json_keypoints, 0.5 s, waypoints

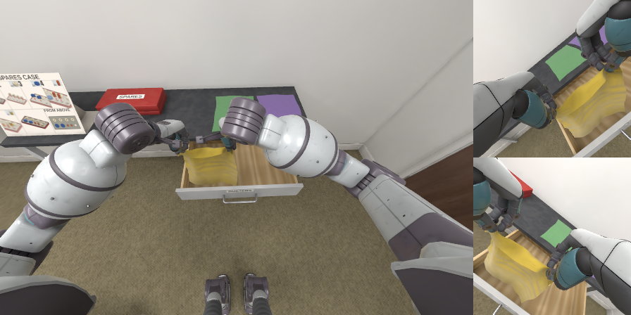R 526 10 1004, -2 0 -100, 99 14 -2, 0, tips 25 55 150, 30 74 152, 6 60 154. L 519 187 1001, -2 1 -100, -99 14 2, 0, tips 24 -63 148, 30 -80 153, 7 -54 151. Base. Head -2 56. Camera 160 -3 1477, 56 -2 -83, -4 -100 0
{"right": {"points": [528.3, 10.5, 1124.0, 516.0, 8.5, 1004.2, 535.8, 11.3, 1003.8], "thumb": [25.4, 55.4, 149.9], "index": [30.3, 74.1, 152.4], "middle": [5.6, 60.1, 154.3]}, "left": {"points": [521.2, 185.5, 1120.8, 509.5, 188.2, 1001.0, 529.3, 185.4, 1000.6], "thumb": [24.0, -63.1, 148.4], "index": [30.4, -79.9, 152.9], "middle": [6.8, -54.1, 150.5]}, "base": [0.0, 0.0, 0.000], "head": [-0.036, 0.978]}

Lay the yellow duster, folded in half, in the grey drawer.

{"right": {"points": [529.4, 10.6, 1113.5, 517.1, 8.6, 993.8, 536.9, 11.4, 993.4], "thumb": [25.1, 76.2, 139.9], "index": [29.2, 62.0, 148.2], "middle": [6.9, 49.7, 148.4]}, "left": {"points": [522.3, 185.5, 1110.8, 510.6, 188.2, 991.0, 530.4, 185.4, 990.6], "thumb": [24.9, -79.8, 139.4], "index": [29.8, -65.7, 147.9], "middle": [6.9, -52.3, 149.5]}, "head": [-0.037, 0.977]}
